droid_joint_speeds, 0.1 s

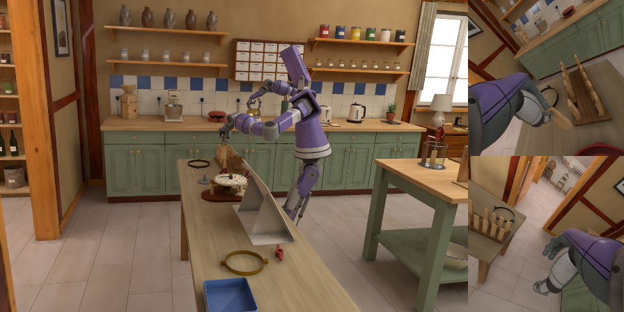R joints 109 97 -81 116 94 -70 5, 372 -399 373, 0 0 -100, 97 26 0, 56, tips 15 11 125, 24 82 125, 6 82 125, -10 40 66. L joints 64 53 -55 100 78 -56 -11, 500 161 212, 5 -8 -100, -65 75 -10, 0, tips 15 -37 124, 16 -56 126, 6 -45 62, -10 -43 56. Torso joints 526. Base. Camera 100 2430 779, 14 -95 -27, -99 -16 5

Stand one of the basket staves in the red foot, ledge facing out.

[0.00, 0.00, 0.00, 0.00, 0.00, 0.00, 0.00, 0.41, 0.000, 0.000, 0.000, 0.000, 0.000, 0.000, 0.000, 0.000, 0.000, 0.000, 0.000, 0.000, 0.02, 0.21, 0.13, 0.08, 0.66, -0.33, -0.86, 1.00, 0.000, 0.000, 0.000, 0.000, 0.000, 0.000, 0.000, 0.000, 0.000, 0.000, 0.000, 0.000, 0.000, 0.000, 0.000, 0.00]
